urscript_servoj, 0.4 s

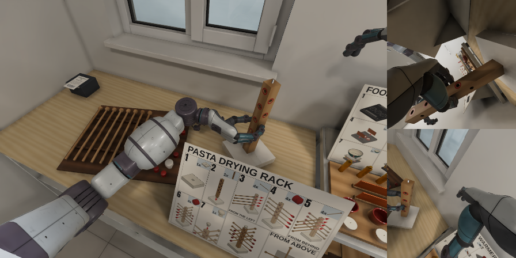R joints 110 66 -72 111 79 -70 24, 713 -289 421, 1 0 -100, 93 38 1, 119, tips 21 -44 130, 30 160 131, 6 160 132. L joints 49 24 -30 91 118 -66 -166, 702 -55 190, 55 -84 1, 84 55 -1, 33, tips 21 -31 153, 33 -84 154, 9 -84 155. Torso joints 484. Base. Head 17 48. Camera 189 23 686, 64 19 -74, 29 -96 0
servoj([1.9117, 1.1441, -1.2599, 1.9330, 1.3871, -1.2241, 0.4194]) # right
rq_move(0) # right
set_thumb([0.021, -0.044, 0.130]) # right
set_index([0.030, 0.160, 0.131]) # right
set_middle([0.006, 0.160, 0.132]) # right
servoj([0.8514, 0.4106, -0.5272, 1.5880, 2.0569, -1.1446, -2.9046]) # left
rq_move(185) # left
set_thumb([0.021, -0.031, 0.153]) # left
set_index([0.033, -0.084, 0.154]) # left
set_middle([0.009, -0.084, 0.155]) # left
set_torso([0.484])
set_base([0.000, 0.000, 0.0000])
set_head([0.2906, 0.8349])

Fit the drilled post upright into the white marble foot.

set_index([0.030, 0.159, 0.131]) # right
rq_move(140) # left
set_thumb([0.021, -0.018, 0.153]) # left
set_index([0.033, -0.095, 0.154]) # left
set_middle([0.009, -0.096, 0.155]) # left
set_base([0.000, 0.000, -0.0001])
